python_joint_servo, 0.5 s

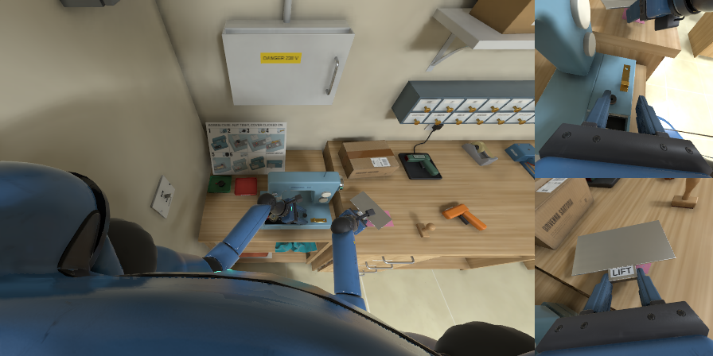R joints -5 -8 93 -44 -56 -116, 506 -302 922, 56 -52 -65, -68 -73 0, 44. L joints -19 -1 85 44 -61 111, 450 -59 917, 19 -72 -67, -96 -26 0, 45. Torso joints 832. Base. Head 15 57. Camera 98 17 1744, 52 14 -84, 25 -97 0
right.servo_j([-0.095, -0.133, 1.616, -0.760, -0.971, -2.021])
right.gripper.move(0.044)
left.servo_j([-0.339, -0.012, 1.491, 0.771, -1.068, 1.935])
left.gripper.move(0.045)
torso.move(0.832)
base.move(0.000, 0.000, 0.000)
head.move(0.256, 1.002)

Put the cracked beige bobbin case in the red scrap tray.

right.servo_j([-0.097, -0.133, 1.616, -0.765, -0.971, -2.018])
right.gripper.move(0.034)
left.servo_j([-0.045, -0.105, 1.554, 0.837, -1.260, 1.691])
head.move(0.254, 1.001)
